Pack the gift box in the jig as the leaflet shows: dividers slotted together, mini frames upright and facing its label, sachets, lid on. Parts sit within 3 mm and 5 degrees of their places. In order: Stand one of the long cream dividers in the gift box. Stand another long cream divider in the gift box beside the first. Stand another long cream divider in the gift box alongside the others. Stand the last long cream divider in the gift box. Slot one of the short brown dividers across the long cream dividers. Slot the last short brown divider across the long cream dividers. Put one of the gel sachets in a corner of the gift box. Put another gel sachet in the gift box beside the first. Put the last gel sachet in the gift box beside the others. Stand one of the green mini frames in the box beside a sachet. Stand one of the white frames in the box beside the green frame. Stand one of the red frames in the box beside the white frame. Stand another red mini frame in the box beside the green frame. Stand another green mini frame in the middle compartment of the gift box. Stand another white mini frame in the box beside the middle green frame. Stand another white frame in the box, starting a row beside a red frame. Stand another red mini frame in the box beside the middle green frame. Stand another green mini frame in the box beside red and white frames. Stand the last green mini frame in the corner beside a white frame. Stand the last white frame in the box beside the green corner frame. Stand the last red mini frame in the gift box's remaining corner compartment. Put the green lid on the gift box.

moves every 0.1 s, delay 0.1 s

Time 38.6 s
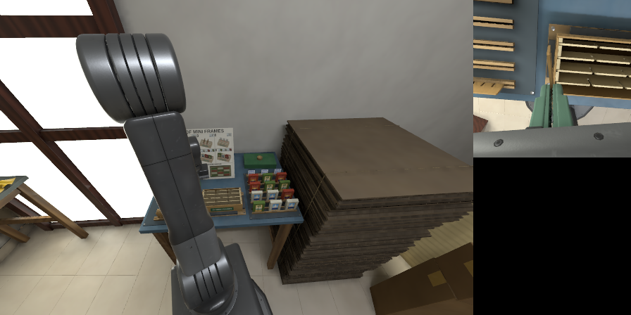C540 R462643366499600500599501512002e470513306

R535503506500507499500
R529505505
R520506503
R510507501
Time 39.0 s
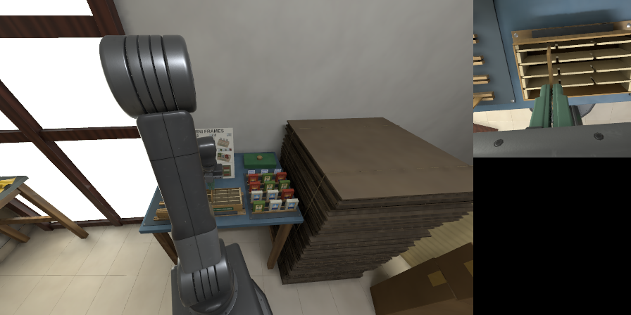C540 R475645367500600500600500506002e473514310

R504505500501500500500
R501502500
hold
hold
R500500499
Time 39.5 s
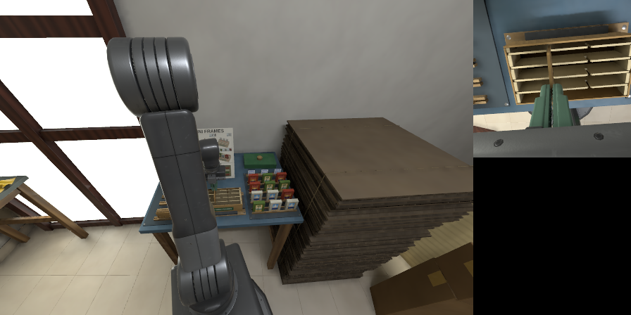C540 R476647368500600501600500506002e473514311

hold
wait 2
R499504499
R499509499
R500513499
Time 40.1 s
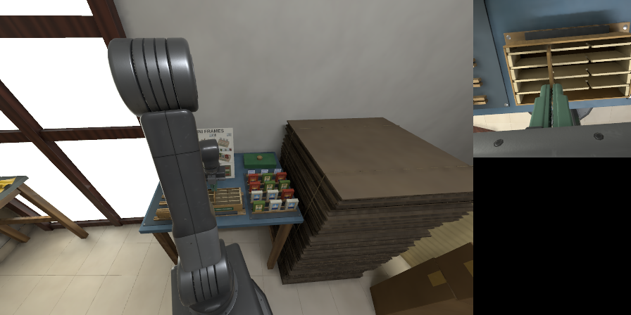C540 R476649368500600500600500506002e473515313

R500516500
R500520500
R500523499
R500519499
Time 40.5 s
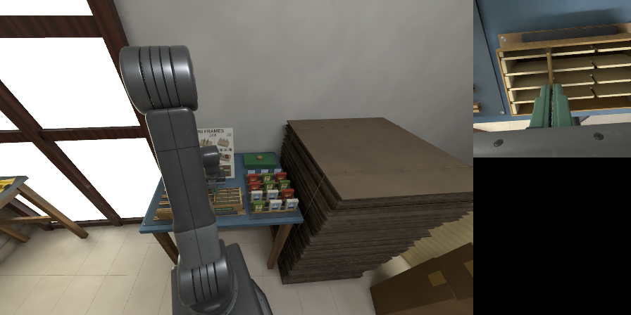C540 R476657368500600500600500506002e471518321

R500513499
R500506500
R500502499
hold
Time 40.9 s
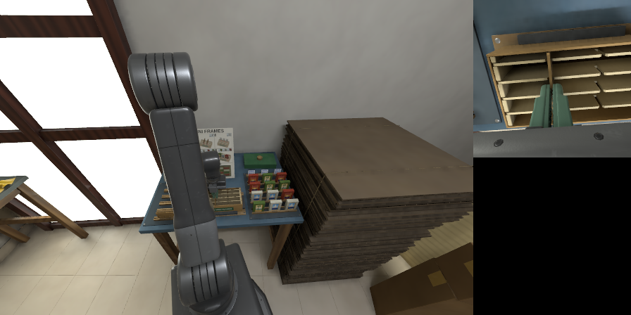C540 R476661368500600500600500506002e470520325

hold
R500499500500500500515
hold
hold
hold
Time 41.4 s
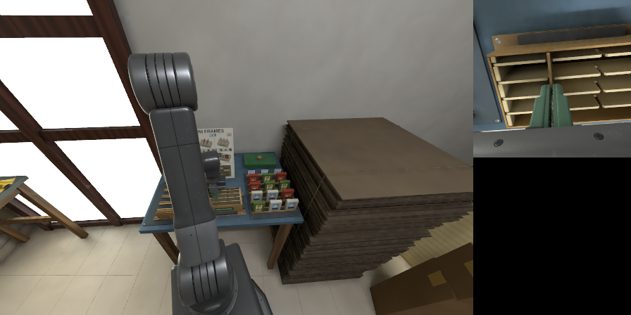C540 R476661368500600500600500506017e470520325

R500498499
R497490498
R493482496500498500500
R481482492500487500500
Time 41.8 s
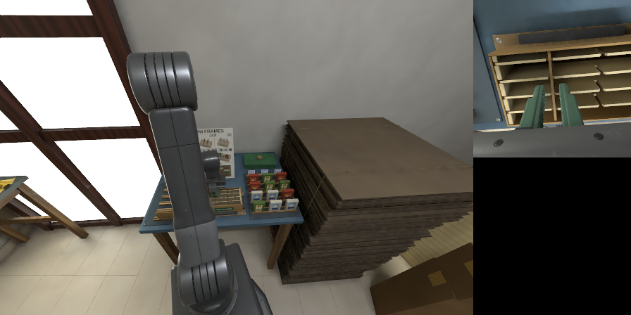C540 R475658367500600500600500506017e470518320

R470487488500474500500
R464493486500466500500
R462497485500463500500
R462498485500463500500
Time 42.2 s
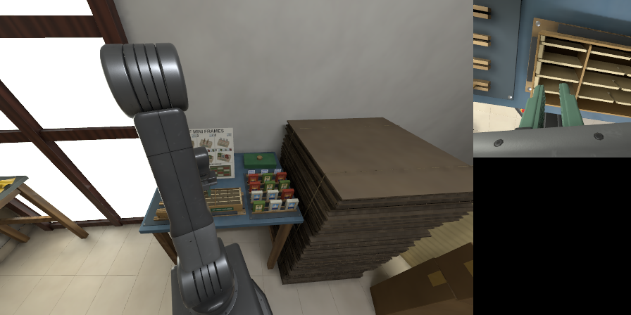C540 R462653363500600501590500545017e465516313

R463499485499463500500
R463499485499462500500
R463499486500462501500
R463500485500462501500
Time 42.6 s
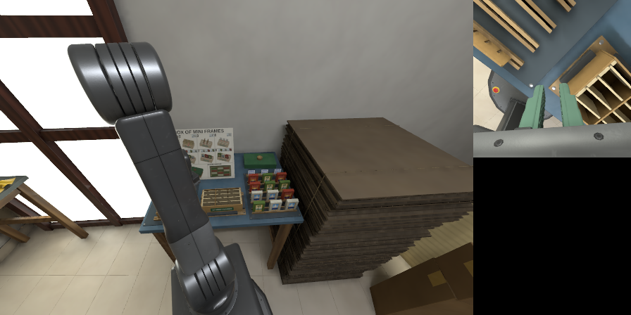C540 R445653357501600500551500586017e459516309

R463501485500463500500
R462504486500468500500
R464508486499475501500
R472517489499486501500
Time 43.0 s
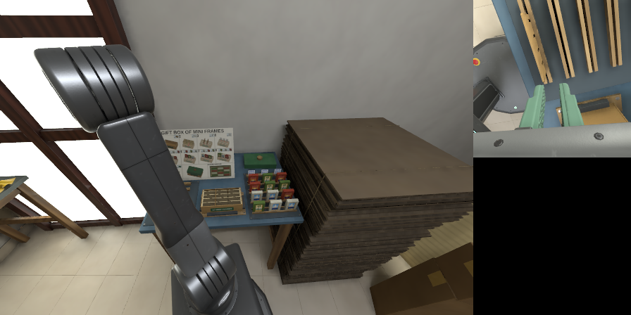C540 R429654351501600500502500600017e451518307

R481523493
R490521496
R497514498
R501506499
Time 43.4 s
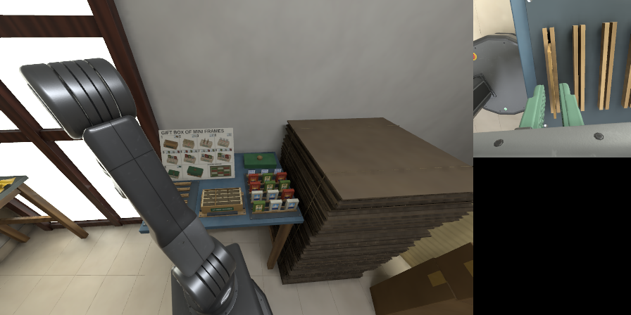C540 R422663348500600500494500600017e442522311

R502501500
hold
hold
hold
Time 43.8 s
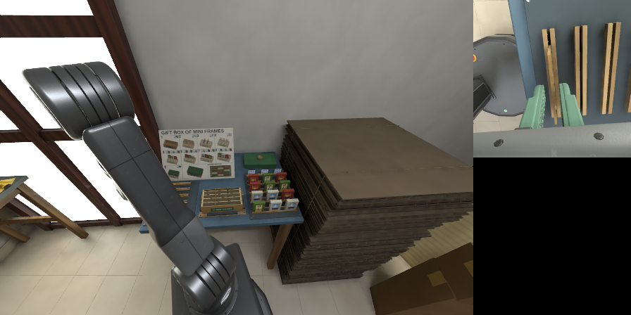C540 R422664348500600500495500600017e442522312

R500500500500500500483
hold
hold
hold
hold
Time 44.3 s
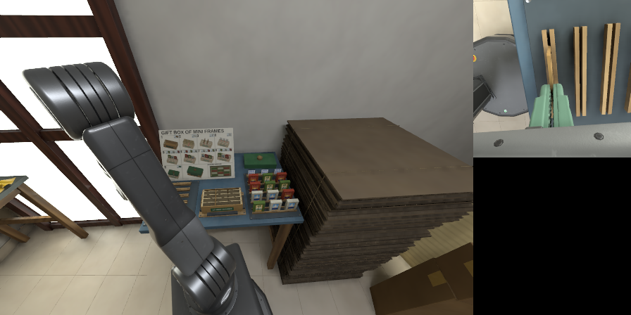C540 R422664348500600500495500600002e442522312

hold
R501494499
R501483499
R502470500
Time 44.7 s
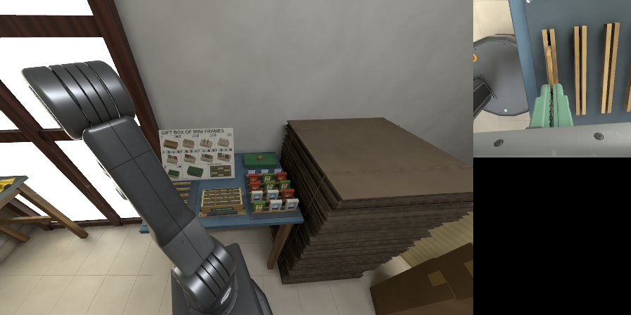C540 R422661348500600500495500600002e444521310

R505459501
R514458504500507500500
R526466507500520500500
R535478510500530500500
